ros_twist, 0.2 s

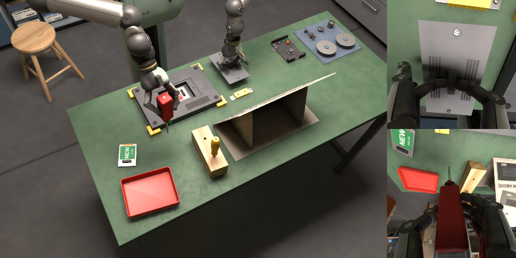R 638 -196 257, 52 8 -85, -16 99 0, 36, tips 0 -28 144, 23 25 146, 0 25 146, -23 23 146. L 411 220 42, -1 0 -100, 2 -100 0, 8, tips 0 14 128, 23 -86 142, 0 -12 130, -23 -78 145. Base. Camera 1273 -429 1183, -47 25 -85, 46 89 1

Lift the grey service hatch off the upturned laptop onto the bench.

right_twist: {linear: {x: 0.002, y: 0.000, z: -0.001}, angular: {x: 0.00, y: 0.00, z: 0.00}}
right_gripper: {position: 0.021}
right_thumb: {thumb_x: 0.000, thumb_y: 0.000, thumb_z: 0.000}
right_index: {index_x: 0.000, index_y: 0.000, index_z: 0.000}
right_middle: {middle_x: 0.000, middle_y: 0.000, middle_z: 0.000}
right_ring: {ring_x: 0.000, ring_y: 0.000, ring_z: 0.000}
left_twist: {linear: {x: 0.000, y: 0.002, z: -0.043}, angular: {x: -0.02, y: 0.00, z: -0.03}}
left_gripper: {position: 0.000}
left_thumb: {thumb_x: 0.000, thumb_y: 0.000, thumb_z: 0.000}
left_index: {index_x: 0.000, index_y: 0.000, index_z: 0.000}
left_middle: {middle_x: 0.000, middle_y: 0.000, middle_z: 0.000}
left_ring: {ring_x: 0.000, ring_y: 0.000, ring_z: 0.000}
cmd_vel: {linear: {x: 0.000, y: 0.000}, angular: {z: 0.00}}
